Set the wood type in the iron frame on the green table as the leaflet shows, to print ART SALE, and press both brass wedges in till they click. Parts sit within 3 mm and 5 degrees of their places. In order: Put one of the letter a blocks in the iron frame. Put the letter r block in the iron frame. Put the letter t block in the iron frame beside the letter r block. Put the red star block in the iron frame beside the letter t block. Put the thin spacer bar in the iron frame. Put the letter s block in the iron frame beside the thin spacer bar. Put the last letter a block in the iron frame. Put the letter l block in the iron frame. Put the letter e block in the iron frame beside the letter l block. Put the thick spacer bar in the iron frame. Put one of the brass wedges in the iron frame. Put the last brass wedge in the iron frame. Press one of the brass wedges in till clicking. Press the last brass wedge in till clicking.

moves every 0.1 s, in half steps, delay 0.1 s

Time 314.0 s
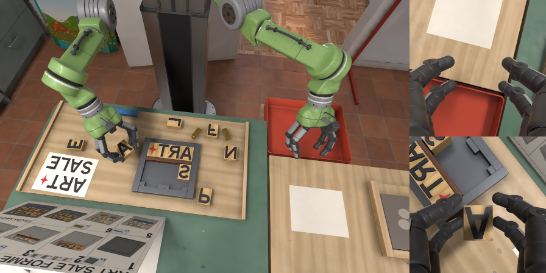C562 R447664325533588465427501432037t518473646i518526647m482528646r482473647e421622423 L580659327505587450401500489060t518538647i518462646m482462647r482538647e528611418

R588514462496584501500
R580520474496580501500m500496499
R571520482497572500500m500495499
R550518491497554500500
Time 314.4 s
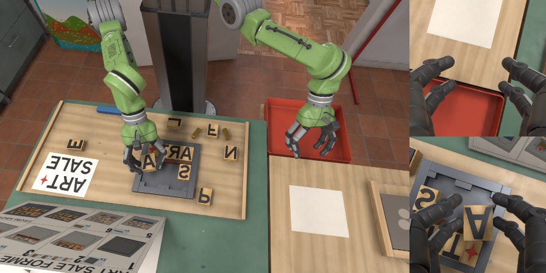C562 R466668316504587451401499490037t518473646i518526647m482528646r482473647e433620416 L580659327505587450401500489060t518538647i518462646m482462647r482538647e528611419

R531510497497534500500
R513504502497516500500r500505498
R503500503
hold
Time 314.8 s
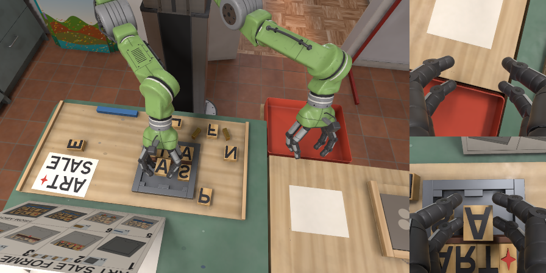C562 R472670315494587450401499511037t518473646i518526647m482527646r482473647e437619413 L580660327505587450401500489060t518538647i518462646m482462647r482538647e528611419

Rm500494500
hold
R501500502r500505499
R500514503m500494499
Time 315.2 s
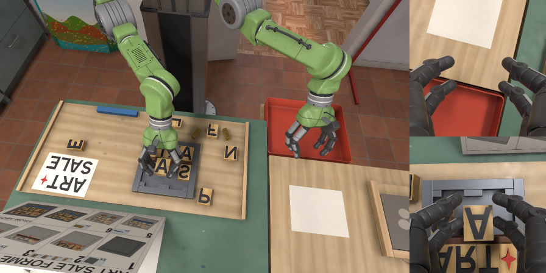C562 R472670315494586450401499512037t518473646i518526647m482527647r482473646e437619413 L580659327505587450401500489060t518538647i518462646m482462647r482538647e528611419

R498530501
R498538501m500494498
R498534504
R498522510
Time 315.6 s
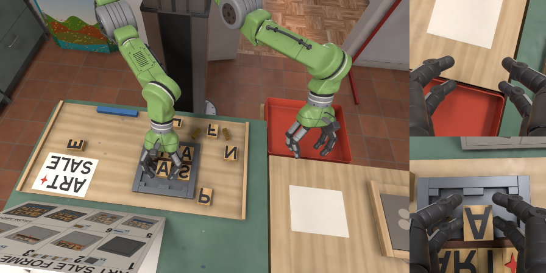C562 R472676314494586450401499512037t518473646i518526647m482527647r482473646e438620413 L580659327505587450401500489060t518538647i518462646m482462647r482538647e528611419

R499508514m500494498
R500500513
hold
Rr500506499
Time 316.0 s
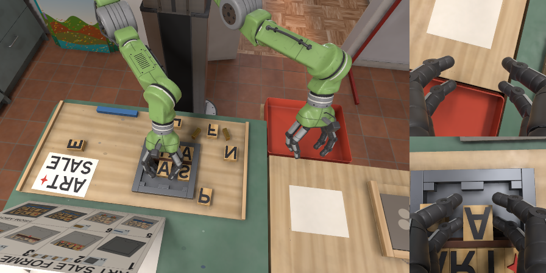C562 R472678316494586450401499512037t518473646i518526647m482527647r482473646e437621414 L580659327505587450401500489060t518538647i518462646m482462647r482538647e528611419

hold
Rt500497500i500504500m500497499r500503500
Rt500492500i500508500m500503499r500497500
Ri500508500m500504499r500495500
Rm500505499r500494500
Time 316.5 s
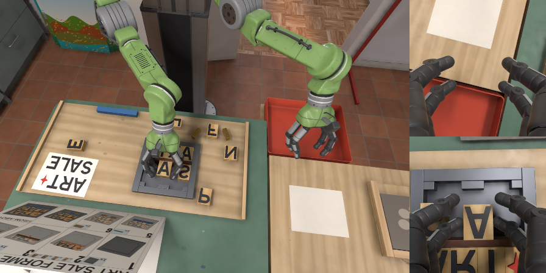C562 R472678316494586450401499511050t518467646i518533647m482529646r482471646e437621414 L580659327505587450401500489060t518538647i518462646m482462647r482538647e528611419

Rm500505500r500494500
R498500501m500504501r500493500
R498500501
R498494501500500494500r500494500
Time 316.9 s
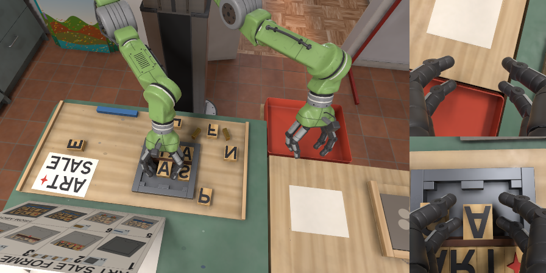C562 R472678316494586450401500511053t518466646i518535647m482534646r482468646e437621414 L580659327505587450401500489060t518538647i518462646m482462647r482538647e528611419

R497490503498500486500
R490488503497500469500r500495500
R485492505495500454500r500500501
R498492501496500467500r500502500
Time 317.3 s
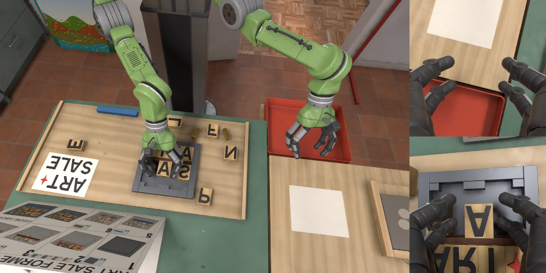C562 R472677316511585449403520511054t518465646i518535647m482535647r482462646e431623419 L580660327505587450401499489060t518538647i518462646m482462647r482538647e529611418

R517496499497500490500 L494496502
R533496496 L487496498502502499500
R534500497r500501500e511496491 L478494493503502497500e494506500
R527498498 L454488486506502498500
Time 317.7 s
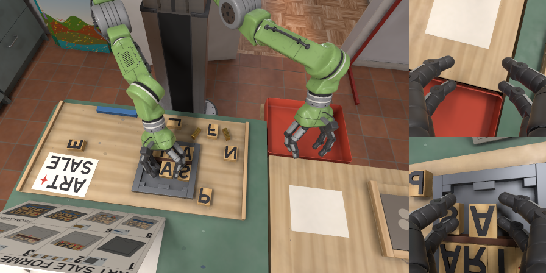C562 R476676316515584447404524511054t518465646i518535647m482535647r482464646e432623418 L578659326505587451401500490060t518538647i518462646m482462647r482538647e528611419

R518498500 L429480482509502495500
R508496501 L411474476510504494500
L404476477512504492500
R495496504 L404478480510504494500
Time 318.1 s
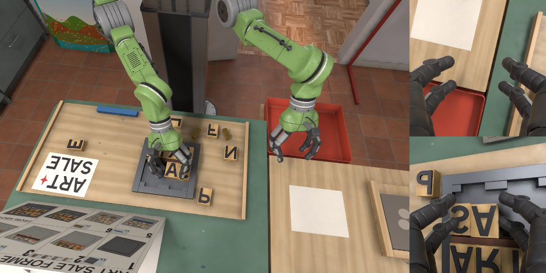C562 R479676315515584447403524511054t518465646i518535647m482537647r482465646e434622417 L564656322508590456400505492060t518538647i518462646m482462647r482538647e525610418

R493494504m500498500 L405482484509506495500
R494488502 L404486490507506496500
R497482503 L404488495507506496500
R497472503 L402490502506504498500
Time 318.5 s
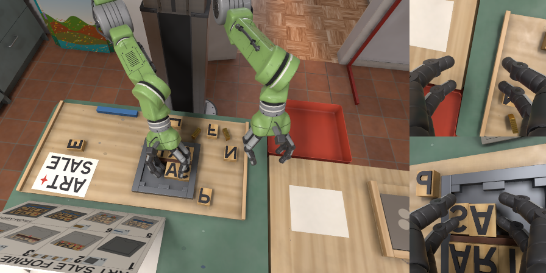C562 R479674315515584447403524511054t518465646i518535647m482535647r482465646e434622417 L544652319511592462401510495060t518538647i518462646m482462647r482538647e521608417

R488468505 L401494508504504499500
R467464507503500503500 L401502516502506499500
R442462515502498506500 L404506524500506500500
R416454519501498510500 L403510531500506503500
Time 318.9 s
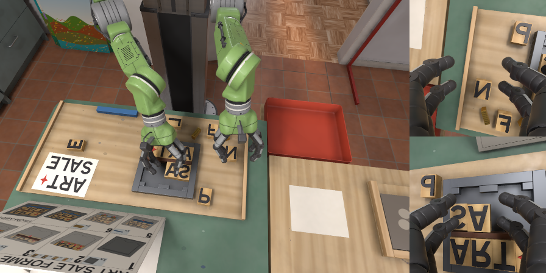C562 R474668316514584448403523511054t518465646i518535647m482535647r482465646e433621418 L524652321511592464401512499060t518538647i518462646m482462647r482538647e518609419

R396454526502500514500 L402514539498506504500
R386458526502500514500 L401518547495508504500
R384468528503498516500 L402524552494508505500
R383480526503498516500 L402528557494508508500
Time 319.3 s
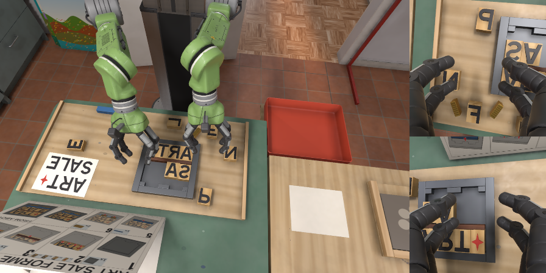C562 R453659321507585449402514510054t518465646i518535647m482535647r482465646e426620425 L504655329508592461401510503060t518538647i518462646m482462647r482538647e516610426

R385490525503500516500 L403532562492506509500
R392500524502500514500 L402534567492506509500
R402506523502500514500 L405536570491508511500
R426508518502500512500 L409536569491508511500
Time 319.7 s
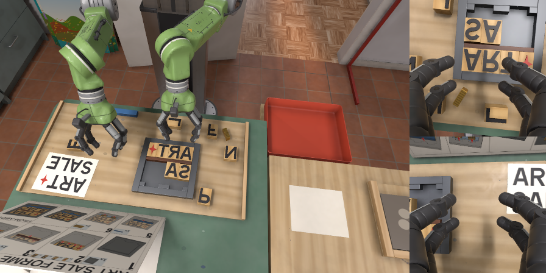C562 R430658326500587450401505509054t518465646i518535647m482535647r482465646e421620431 L483662341502590456400505507060t518538647i518462646m482462647r482538647e519612435

R454504511 L418534564492506509500
R478502505 L439526549494506508500
L462516530
L483508514
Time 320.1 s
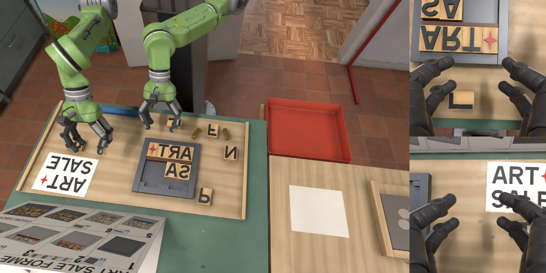C562 R421659328497587451400501509054t518465646i518535647m482535647r482465646e420620434 L468668353495587451401500511060t518538647i518462646m482462647r482538647e524614440

L494502505498500501500
L500500503
hold
R500498503498500501500
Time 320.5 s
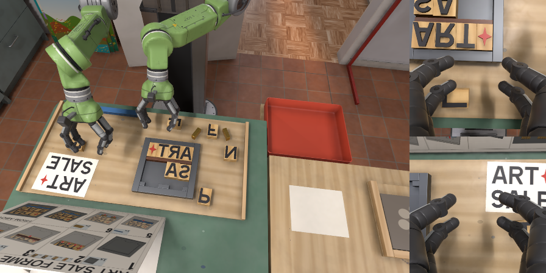C562 R421659328496587451400501509054t518465646i518535647m482535647r482465646e420620434 L467669353494586450401500511060t518538647i518462646m482462647r482538647e524614440

hold
R501496502 L501496502
R501488502e500488497 L501488502e500488500
R501482502e500480500 L501482502e500482500
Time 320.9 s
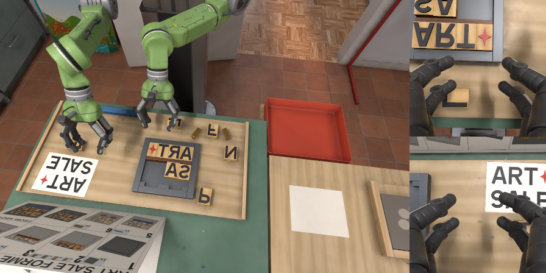C562 R421659328496587450400500509054t518465646i518535647m482535647r482465646e420620434 L467668353494586450401500511060t518538647i518462646m482462647r482538647e524614440

R500484503 L500484503e500484500
L500494503
hold
hold
hold
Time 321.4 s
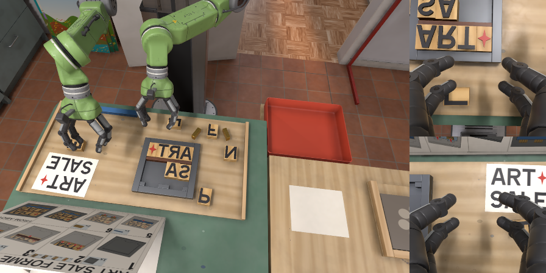C562 R421656328496587450400500509054t518465646i518535647m482535647r482465646e420617435 L467666353494586450401500511060t518538647i518462646m482462647r482538647e524612440

R501498502 B499501500
B493508500
B485517499
B479524499
B480522499
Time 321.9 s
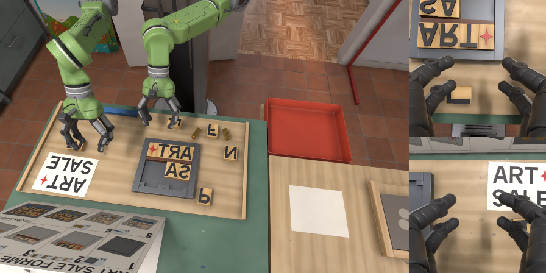C562 R423657329496587451400501509054t518465646i518535647m482535647r482465646e423617437 L469666355495587450401500511060t518538647i518462646m482462647r482538647e528611442

B488513500
hold
hold
hold
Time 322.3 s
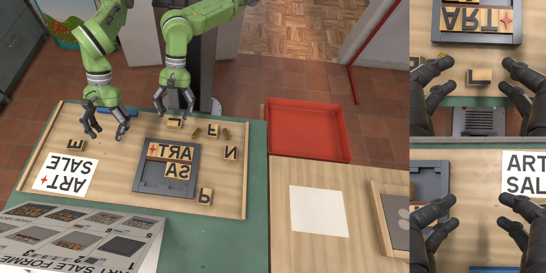C562 R434655337495586449400499509054t518465646i518535647m482535647r482465646e430617442 L479665362493586449401499511060t518538647i518462646m482462647r482538647e535612447

R492504494502500499500
hold
hold
hold
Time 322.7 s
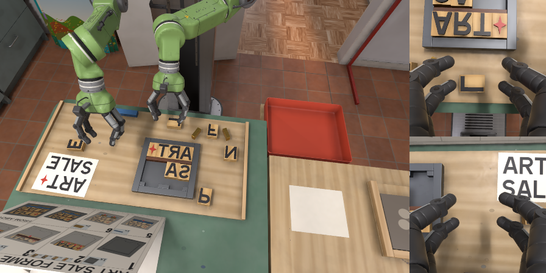C562 R430657334496587451400501509054t518465646i518535647m482535647r482465646e429617441 L475666359494587450401500511060t518538647i518462646m482462647r482538647e534612446

hold
R496502498
hold
R497500500t500496500i500503500m500504500r500497500 L497508500
